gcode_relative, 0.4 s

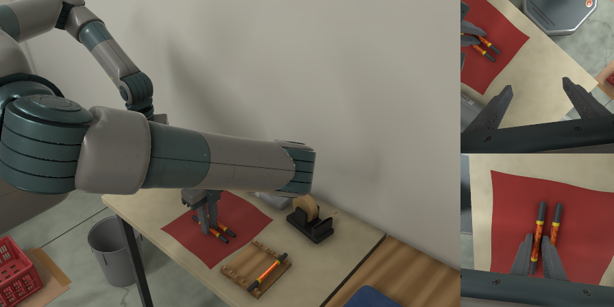R 477 -20 15, 0 0 -100, 100 1 0, 19. L 443 175 148, 0 0 -100, -77 64 0, 99. Base. Camera -64 -754 916, 54 61 -58, 72 -69 -6

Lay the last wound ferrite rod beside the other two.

T1 G91 G1 X-0.4 Y-4.8 Z40.6 A-0.2 B-0.1 C-8.0 S19.0
